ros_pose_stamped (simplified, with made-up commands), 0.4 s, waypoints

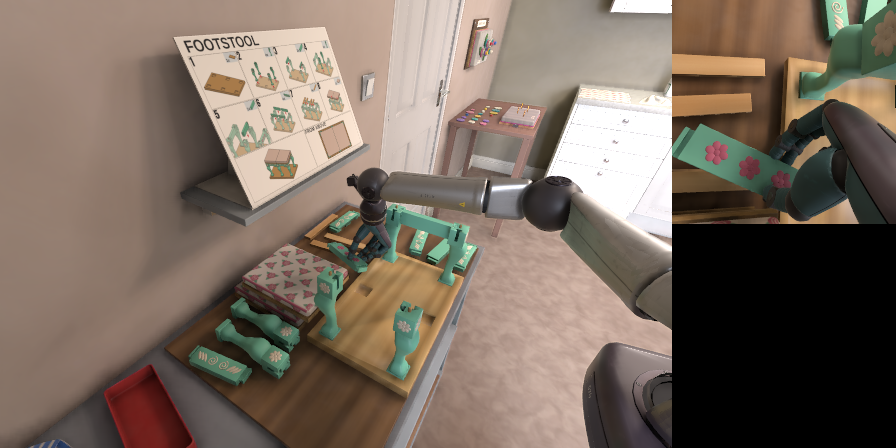R 583 -367 83, 39 32 -86, -55 -67 -50, 25, tips 13 19 125, 23 58 126, 6 59 125, -10 43 56, -22 42 51. Base. Camera 389 325 659, 30 -78 -55, -93 -36 1
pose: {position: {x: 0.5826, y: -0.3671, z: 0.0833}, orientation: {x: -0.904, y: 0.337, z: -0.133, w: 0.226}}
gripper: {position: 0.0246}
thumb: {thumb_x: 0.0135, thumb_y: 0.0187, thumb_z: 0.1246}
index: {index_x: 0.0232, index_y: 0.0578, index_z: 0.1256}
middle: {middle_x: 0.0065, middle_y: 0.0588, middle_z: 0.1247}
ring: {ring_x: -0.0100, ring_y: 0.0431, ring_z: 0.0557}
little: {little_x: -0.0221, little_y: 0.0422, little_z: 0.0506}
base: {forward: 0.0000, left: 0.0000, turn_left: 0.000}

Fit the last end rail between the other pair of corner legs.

pose: {position: {x: 0.5257, y: -0.3376, z: 0.1195}, orientation: {x: -0.819, y: 0.468, z: -0.153, w: 0.294}}
gripper: {position: 0.0099}
thumb: {thumb_x: 0.0175, thumb_y: 0.0386, thumb_z: 0.1206}
index: {index_x: 0.0219, index_y: 0.0499, index_z: 0.1229}
middle: {middle_x: 0.0059, middle_y: 0.0512, middle_z: 0.1217}
ring: {ring_x: -0.0102, ring_y: 0.0434, ring_z: 0.0556}
little: {little_x: -0.0217, little_y: 0.0422, little_z: 0.0505}
base: {forward: 0.0000, left: -0.0002, turn_left: 0.000}
